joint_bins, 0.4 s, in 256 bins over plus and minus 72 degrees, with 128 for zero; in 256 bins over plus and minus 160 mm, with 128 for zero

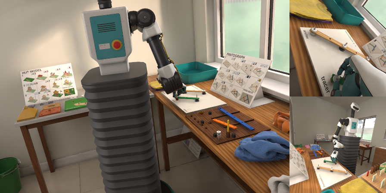R joints -22 16 108 -8 -60 53, 313 -350 37, -1 11 -99, 77 -63 -7, 8, tips 17 30 107, 18 62 108, 7 44 69, -10 41 62, -21 40 56. Torso joints 443. Base. Camera -1263 -150 634, 94 1 -34, -3 -99 -12

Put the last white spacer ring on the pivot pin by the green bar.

128 128 128 128 128 128 40 128 127 128 127 131 128 128 128 131 128 128 130 128 128 130 128 128 128 128
